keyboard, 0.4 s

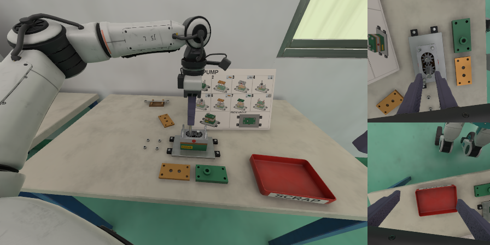R 370 156 112, -1 100 0, -92 -1 40, 128. L 27 272 367, 0 100 0, -7 0 -100, 28. Base. Head 24 38. Camera 429, 0 62 79, 100 0 0

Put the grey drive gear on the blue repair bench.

L> f25
